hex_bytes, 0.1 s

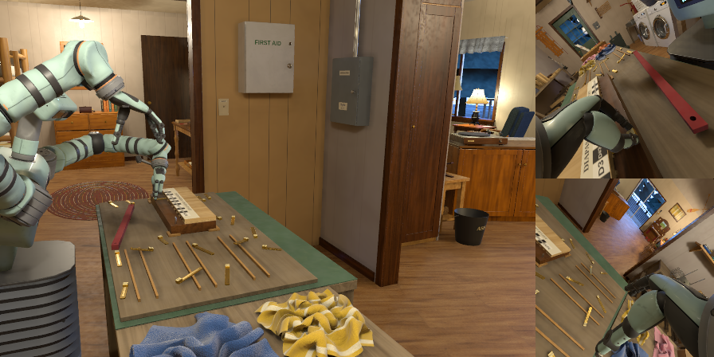R -299 140 984, 0 100 0, 92 0 40, 81, tips 13 -10 103, 18 89 104, 3 90 105. L -427 447 1586, -16 98 -8, -45 0 90, 3, tips 14 -27 105, 14 -47 106, 5 -38 53. Base. Camera 506, 0 23 97, 100 -1 0

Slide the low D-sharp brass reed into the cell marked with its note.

8008008008008008000008008008008008008008008008007D17FB7F6803808807FFF800800800800800800800800800800800800
